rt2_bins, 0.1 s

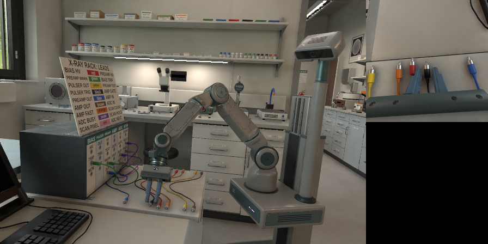R 620 215 20, 21 56 -80, 94 -35 0, 23. Base. Camera 711 1079 439, -21 -97 -15, -98 21 6

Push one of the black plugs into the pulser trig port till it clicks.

0 128 128 128 128 128 128 255 128 128 128
